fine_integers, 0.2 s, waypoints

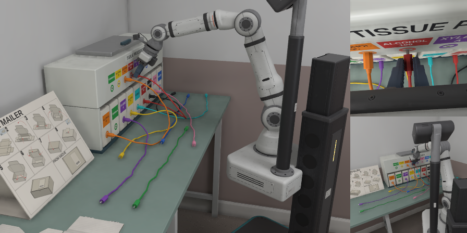R 613 287 242, 45 25 -86, 48 -88 0, 14. Base. Camera -762 1444 713, 65 -67 -35, -71 -70 0
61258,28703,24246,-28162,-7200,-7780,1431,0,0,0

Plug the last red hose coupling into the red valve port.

62031,29077,24212,-28131,-7185,-7871,19,-72,0,0
